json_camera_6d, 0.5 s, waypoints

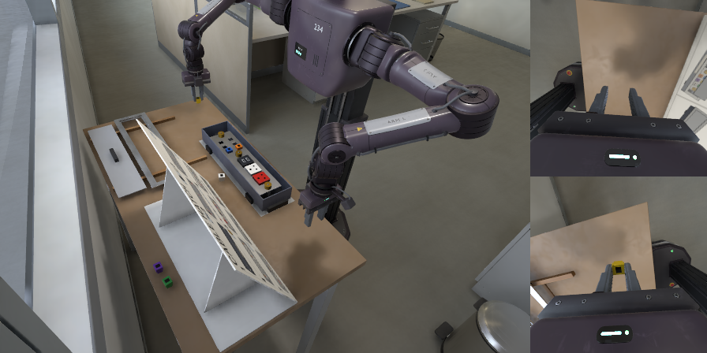R -296 -348 1457, -6 73 69, 91 -24 33, 21. L 143 122 956, -6 72 69, -83 34 -43, 38. Base. Camera 830, 6 -73 -69
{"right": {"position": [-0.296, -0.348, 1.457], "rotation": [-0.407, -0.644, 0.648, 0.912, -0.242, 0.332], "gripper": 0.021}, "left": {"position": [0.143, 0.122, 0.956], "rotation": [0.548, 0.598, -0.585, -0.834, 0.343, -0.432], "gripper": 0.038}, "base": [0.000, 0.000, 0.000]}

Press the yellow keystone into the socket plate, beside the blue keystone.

{"right": {"position": [-0.233, -0.282, 1.341], "rotation": [-0.474, -0.624, 0.621, 0.878, -0.289, 0.381], "gripper": 0.000}, "left": {"position": [0.143, 0.123, 0.955], "rotation": [0.549, 0.594, -0.589, -0.834, 0.342, -0.433], "gripper": 0.038}, "base": [0.001, 0.000, 0.000]}
